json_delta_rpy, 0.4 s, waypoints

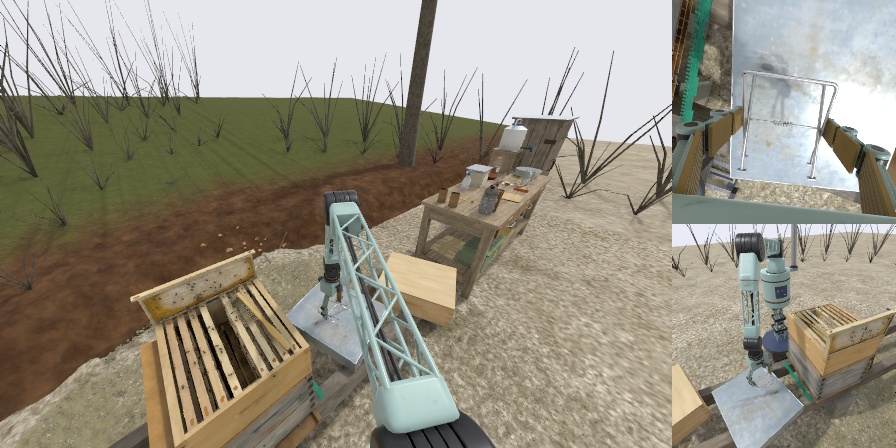R 769 -434 644, -1 1 -100, 27 -96 -1, 130. Base. Camera 49 151 1736, 67 -57 -49, -65 -76 0

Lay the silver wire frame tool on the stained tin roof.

{"arm": {"position": {"x": -4.7, "y": -0.3, "z": -84.5}, "rotation": {"roll": -0.6, "pitch": -0.7, "yaw": 0.7}, "grip": 0.70}, "base": {"forward": 0.0, "left": 0.2, "turn_left": 0.0}}
